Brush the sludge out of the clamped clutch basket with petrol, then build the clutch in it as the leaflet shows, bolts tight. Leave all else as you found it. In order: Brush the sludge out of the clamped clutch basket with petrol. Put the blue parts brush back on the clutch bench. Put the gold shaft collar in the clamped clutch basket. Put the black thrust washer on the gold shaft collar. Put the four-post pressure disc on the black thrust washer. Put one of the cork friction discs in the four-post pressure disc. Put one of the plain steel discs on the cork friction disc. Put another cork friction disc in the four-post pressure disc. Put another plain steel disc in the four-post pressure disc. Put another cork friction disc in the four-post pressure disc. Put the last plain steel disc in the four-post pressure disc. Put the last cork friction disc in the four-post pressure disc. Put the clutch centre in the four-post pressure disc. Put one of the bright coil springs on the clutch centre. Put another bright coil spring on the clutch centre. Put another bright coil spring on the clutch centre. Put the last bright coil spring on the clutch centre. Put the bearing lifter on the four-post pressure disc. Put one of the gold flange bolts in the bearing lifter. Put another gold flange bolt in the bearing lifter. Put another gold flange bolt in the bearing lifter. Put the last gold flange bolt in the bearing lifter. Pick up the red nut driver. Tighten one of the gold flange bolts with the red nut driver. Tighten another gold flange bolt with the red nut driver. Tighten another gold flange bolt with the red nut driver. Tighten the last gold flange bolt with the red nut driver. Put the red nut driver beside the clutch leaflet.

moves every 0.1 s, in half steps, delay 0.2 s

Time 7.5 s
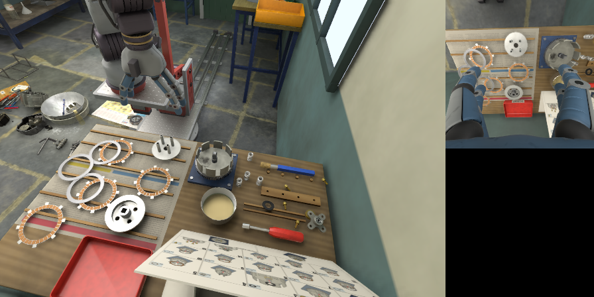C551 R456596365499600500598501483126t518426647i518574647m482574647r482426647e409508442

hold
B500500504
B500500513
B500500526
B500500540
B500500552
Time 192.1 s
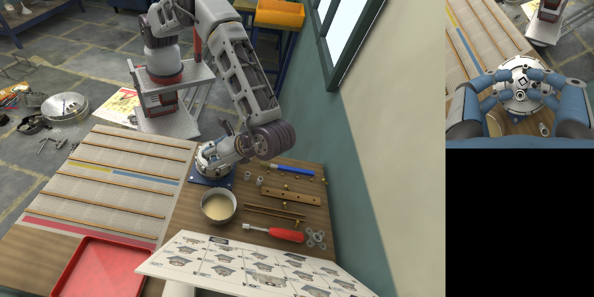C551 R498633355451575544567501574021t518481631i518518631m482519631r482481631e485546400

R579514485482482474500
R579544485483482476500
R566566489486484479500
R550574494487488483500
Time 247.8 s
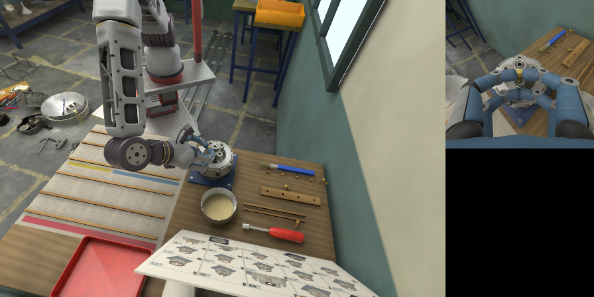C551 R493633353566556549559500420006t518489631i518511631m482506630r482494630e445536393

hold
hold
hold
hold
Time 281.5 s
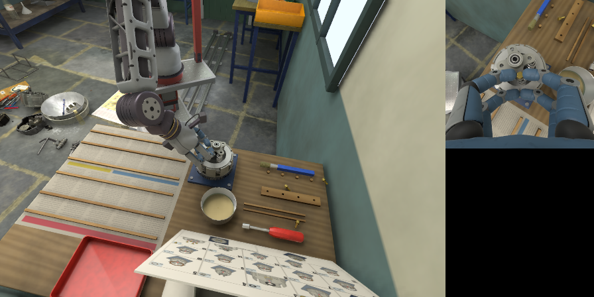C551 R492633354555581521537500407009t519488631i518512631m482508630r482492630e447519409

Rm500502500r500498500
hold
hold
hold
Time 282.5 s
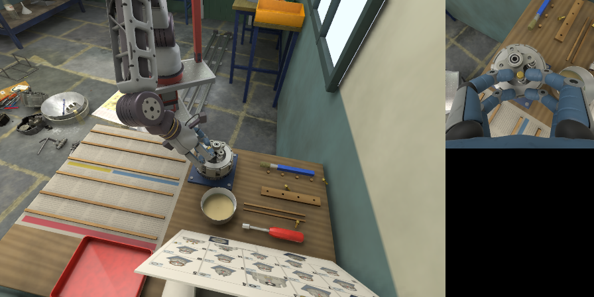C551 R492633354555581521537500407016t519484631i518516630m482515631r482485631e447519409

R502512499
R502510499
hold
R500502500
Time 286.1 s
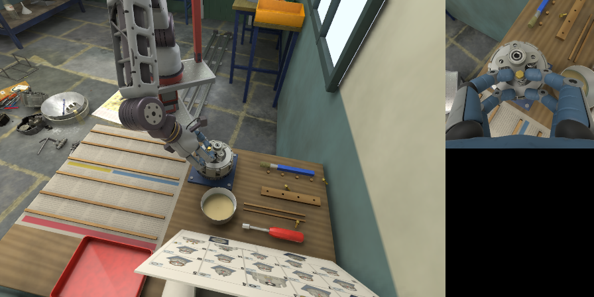C551 R492636354555581521537500407015t519485631i518516631m482515631r482485631e448520407

hold
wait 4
Rt500501499i500499499
hold
hold
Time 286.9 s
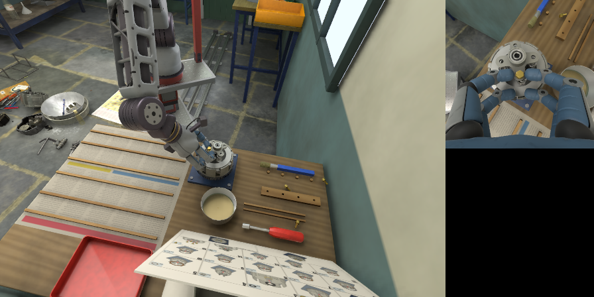C551 R492636354555581521537500407015t519485631i518516631m482515631r482485631e448520407

R500498500
R500496500
hold
hold
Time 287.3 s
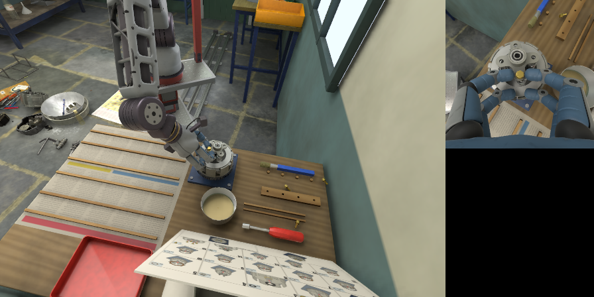C551 R492636354555581521537500407015t519485630i518516630m482515631r482485631e448520407

Rt500499501
Ri500500501
hold
Rt500503500i500498500m500497500r500503500
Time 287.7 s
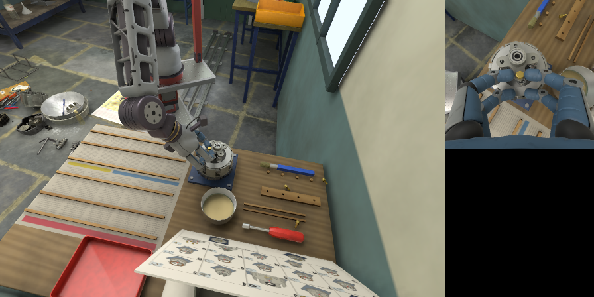C551 R492636354555581521537500407014t519485630i518515630m482515631r482485631e448520407

Rt500505500i500495500m500495500r500505500
Rt500502500i500495500
Rt500500499i500499500m500495500r500505500
Ri500500499m500495500r500505500
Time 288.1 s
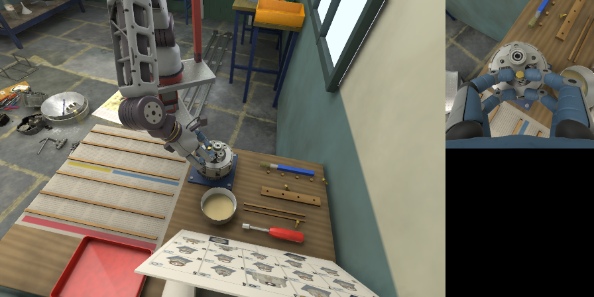C551 R492636354555581521537500407013t519486631i518515631m482513631r482487631e448520407

Rt500500499m500495500r500505500
Rm500495500r500505500
Rt500503499i500495498m500498498r500502498
hold
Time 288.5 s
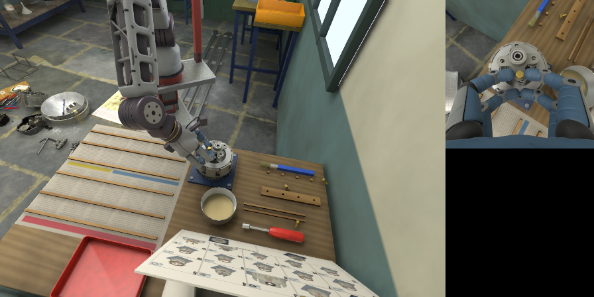C551 R492636354555581521537500407013t519485631i518514631m482508631r482493631e448520407

Rt500504498i500494498m500498497r500502497
R500498500
R500496500t500504498
R500494500
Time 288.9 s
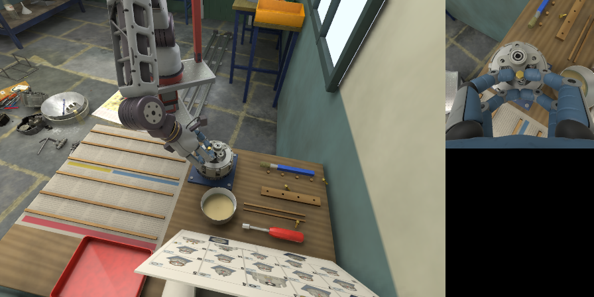C551 R492636354555581521537500407013t519485631i518514631m482507630r482493630e448520407

R500492500
R500492500
R500492500
R500494500
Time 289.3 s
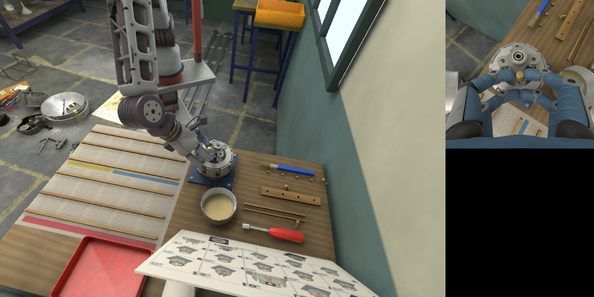C551 R492634354555581521537500407012t519486631i518514631m482507629r482494629e448520408

R500496500i500494497m500497499r500503499
Ri500497499
Rt500501500
hold
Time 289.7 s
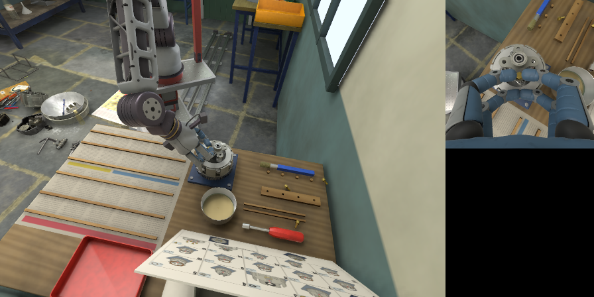C551 R492633353555581521537500407006t519489629i518511630m482507629r482494629e448519408

Ri500497499
Rt500502500
Rm500496499r500504499
Rt500502499i500496498m500495498r500505498
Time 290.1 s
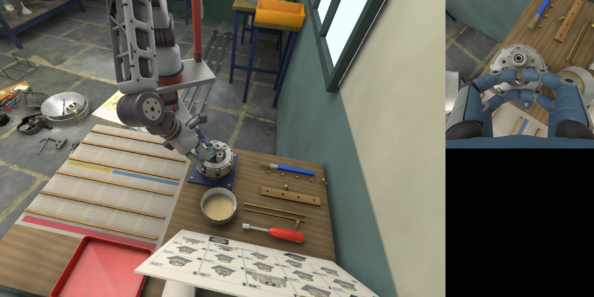C551 R492633353555581521537500407005t519489630i518510630m482506630r482494630e448519408

Rt500503499i500495498
Rt500502499i500496499m500496498r500504498
Rt500501499i500498499m500498499r500502499
Rt500499500i500501500m500501500r500499500
hold
Rt500498500i500501500m500501500r500499500
Ri500501500m500501500r500499500
Rt500497500i500503500m500503500r500497500
Rt500496500i500505500m500504500r500496500
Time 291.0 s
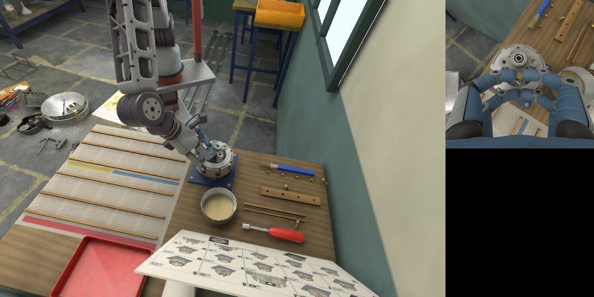C551 R492633354555581521537500407008t519488630i518512630m482508631r482493630e448519408

Rt500498500
Rm500505500r500494500
Rt500500501i500500501m500504500
Rm500504500
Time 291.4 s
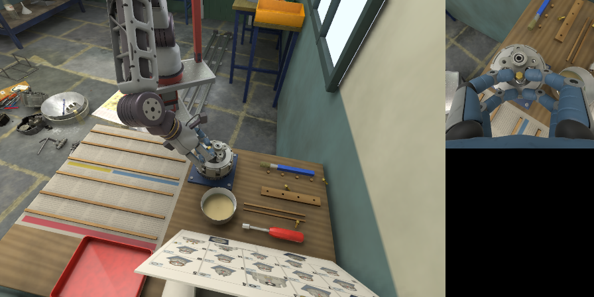C551 R492633354555581521537500407016t519485630i518516630m482511631r482489631e448519408

hold
R500502500
R500506500
R498508501
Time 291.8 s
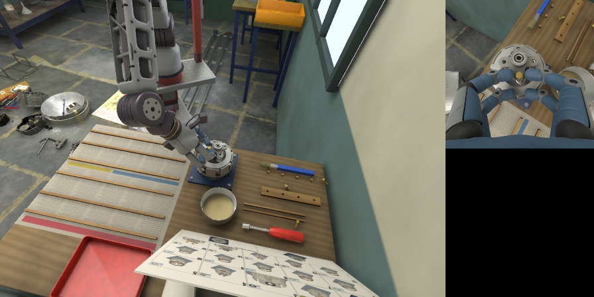C551 R492633354555581521537500407015t519484631i518516631m482515631r482485630e448519408

R498508501
R500506500
hold
R500500500
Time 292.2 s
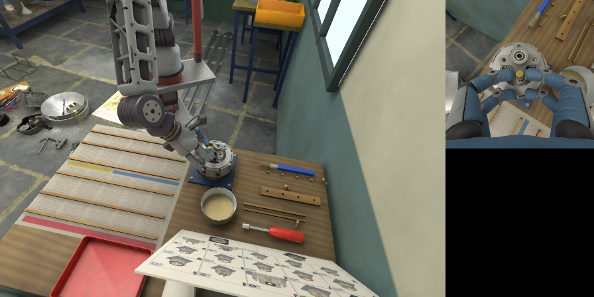C551 R492635354555581521537500407015t519484631i518516631m482516631r482485631e448520408

hold
hold
Rt500504500i500497500m500497500r500503500
Rt500506500i500495500m500495500r500505500
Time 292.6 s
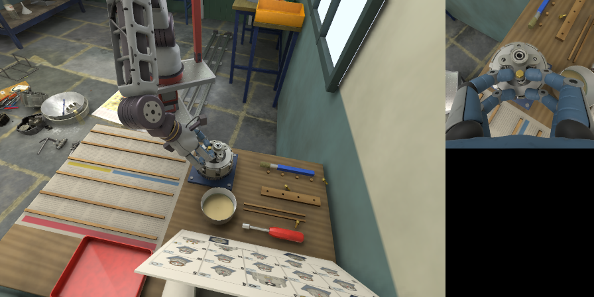C551 R492635354555581521537500407015t519484631i518516631m482516631r482485631e448520408

Ri500495500
Rt500500499i500500499m500495500r500505500
Rm500495500r500505500
Rm500495500r500505500
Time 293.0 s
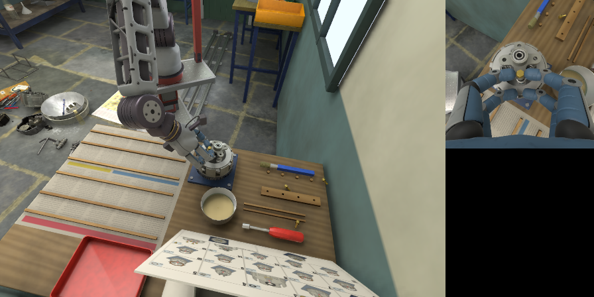C551 R492635354555581521537500407012t519487632i518515632m482511631r482489631e448520408

Rm500495500r500505500
Rt500504498i500494498m500496497r500504497
R500500500500494500500
R501498498500478500500t500505498i500493497m500495496r500505496
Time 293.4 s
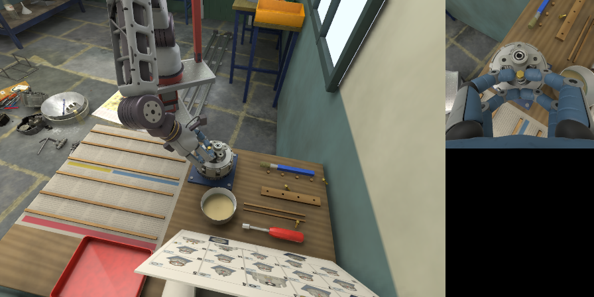C551 R492635354555581521537500407013t519486630i518515630m482507631r482493631e448520408

R503498497500466500500i500492496m500495497r500505497
R503498497500464500500t500506497i500491496m500494497r500506497
R503496497500470500500i500490495m500493496
Rt500507496i500489495r500507496
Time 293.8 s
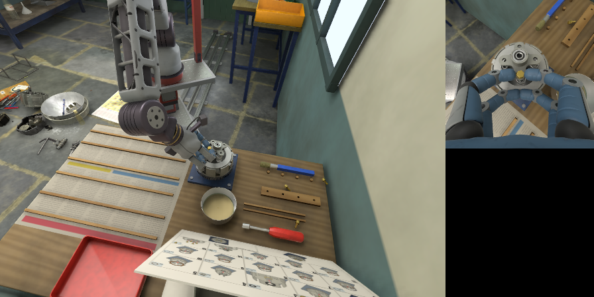C551 R492635353551581529549500413012t519487631i518515631m482506629r482494629e449522405

R501498502500502500500t500508496i500488494m500492496r500508496
R497496503500522500500t500509495i500487493m500491495r500509495
R497496503500534500500i500486492m500490494r500510494
R497496505500536500500i500485492m500489494
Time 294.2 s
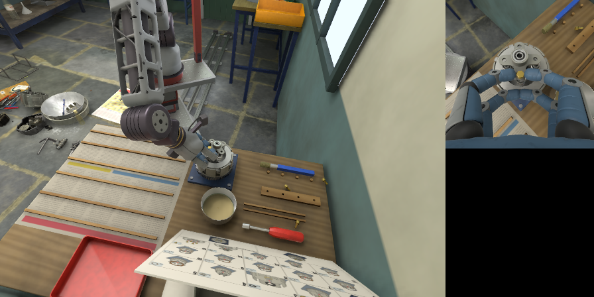C551 R492634353548581535559500420012t519487631i518515631m482506629r482494629e450524403

R499498504500536500500t500510494i500484491m500489493r500511493
R497496505500538500500m500488492r500512492
R497496505500538500500t499511493i500483490m500487492r500513492
R499496504500538500500i500482489m500486491r500514491
